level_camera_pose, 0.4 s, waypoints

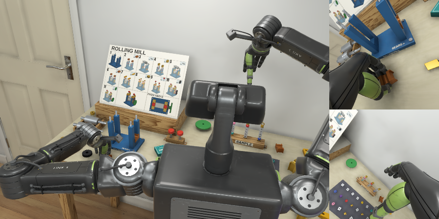R 310 421 966, 0 100 0, 15 0 99, 96, tips 15 -12 123, 21 106 124, 4 106 125, -13 107 122, -28 104 102. L -237 802 952, 0 100 0, -8 0 -100, 22, tips 15 -30 124, 21 -67 125, 4 -67 125, -12 -62 122, -28 -64 109. Base. Camera 821, 1 51 86, 100 -2 0
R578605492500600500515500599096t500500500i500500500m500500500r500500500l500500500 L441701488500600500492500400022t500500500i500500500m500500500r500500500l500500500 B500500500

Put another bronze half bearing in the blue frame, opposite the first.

L441696488500600500492500400007t502481494i500513496m500508498r500501500
